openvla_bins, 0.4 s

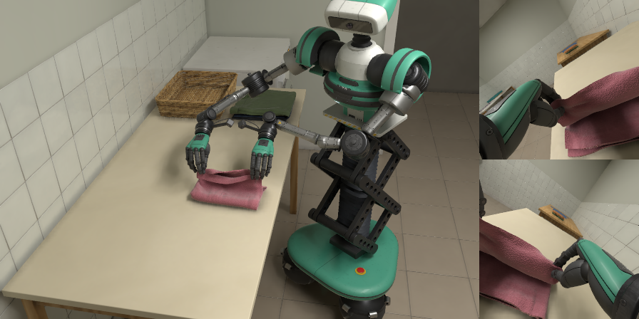R -137 38 1809, 3 99 10, -27 10 -96, 3, tips 16 36 125, 22 53 126, 9 55 127, -13 48 122, -27 49 110. L 54 56 1763, -14 98 13, 17 -10 98, 0, tips 16 -45 121, 20 -62 126, 4 -57 125, -13 -52 122, -27 -54 109. Base. Camera 1046, -4 -86 -52

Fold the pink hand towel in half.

133 132 142 100 132 137 0 128 128 128 128 128 128 128 128 128 128 128 128 128 128 128 131 134 141 99 125 134 0 128 128 128 128 129 127 128 128 128 128 128 128 128 128 128 128 128 128
